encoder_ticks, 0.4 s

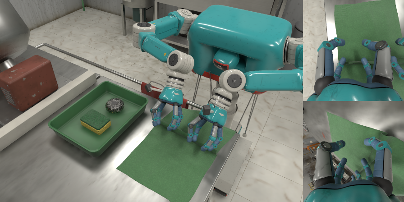R joints 102 31 -71 74 64 -73 -76, 657 -21 57, 63 12 -77, -66 60 -45, 60, tips 0 -34 123, 41 0 123, 0 39 124, -34 0 123. L joints 107 45 -83 84 -109 64 16, 663 112 58, 64 -8 -76, 44 -77 46, 61, tips 0 35 123, 35 0 124, 0 -39 124, -40 0 124. Torso joints 267. Camera 1172 270 672, -63 -42 -65, -55 83 0
3212,2395,1243,2895,2774,1217,1181,60,0,-34,123,41,0,123,0,39,124,-34,0,123,3262,2564,1098,3005,811,2781,2236,61,0,35,123,35,0,124,0,-39,124,-40,0,124,267

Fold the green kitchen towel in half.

3215,2427,1254,3041,2780,1144,1279,56,0,-34,123,36,0,123,0,35,123,-35,0,123,3274,2629,1109,3172,809,2838,2328,57,0,34,123,35,0,123,0,-35,123,-35,0,123,267
